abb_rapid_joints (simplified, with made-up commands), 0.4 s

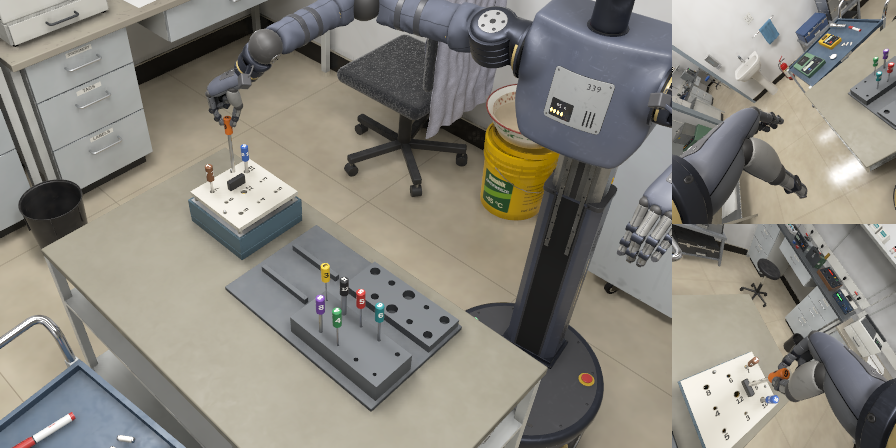R joints 66 89 -65 86 57 -74 66, 461 -679 1160, 0 1 -100, 43 -90 -1, 5, tips 16 32 124, 16 59 126, 7 45 63, -10 43 55, -22 42 51. L joints 109 68 -75 122 88 -87 44, 457 255 1341, 0 0 -100, -98 19 0, 96, tips 15 12 123, 21 -106 124, 4 -106 125, -13 -107 122, -28 -104 102. Torso joints 853. Base. Camera 1413 362 2143, -58 -44 -69, -60 80 0
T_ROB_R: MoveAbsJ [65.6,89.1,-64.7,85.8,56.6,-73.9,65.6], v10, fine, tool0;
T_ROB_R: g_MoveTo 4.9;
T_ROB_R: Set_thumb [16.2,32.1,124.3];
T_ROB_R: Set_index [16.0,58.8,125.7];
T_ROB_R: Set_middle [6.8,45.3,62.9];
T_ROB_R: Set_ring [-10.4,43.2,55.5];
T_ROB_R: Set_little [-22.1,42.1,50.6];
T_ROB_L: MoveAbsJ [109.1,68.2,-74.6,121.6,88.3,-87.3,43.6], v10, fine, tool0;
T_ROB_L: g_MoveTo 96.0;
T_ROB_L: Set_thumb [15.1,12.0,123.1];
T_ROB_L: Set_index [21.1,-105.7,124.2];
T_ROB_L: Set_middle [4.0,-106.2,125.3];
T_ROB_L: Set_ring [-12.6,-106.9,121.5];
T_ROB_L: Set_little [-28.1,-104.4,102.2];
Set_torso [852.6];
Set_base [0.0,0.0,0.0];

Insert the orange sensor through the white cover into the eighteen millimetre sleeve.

T_ROB_R: MoveAbsJ [61.5,89.4,-67.3,81.4,56.1,-67.4,68.5], v150, fine, tool0;
T_ROB_R: g_MoveTo 0.0;
T_ROB_R: Set_thumb [18.1,47.0,119.5];
T_ROB_R: Set_index [18.2,45.0,120.7];
T_ROB_R: Set_middle [6.8,45.2,62.7];
T_ROB_R: Set_ring [-10.2,42.6,55.6];
T_ROB_R: Set_little [-21.5,41.7,51.0];
T_ROB_L: MoveAbsJ [109.1,68.3,-74.6,121.7,88.3,-87.3,43.6], v10, fine, tool0;
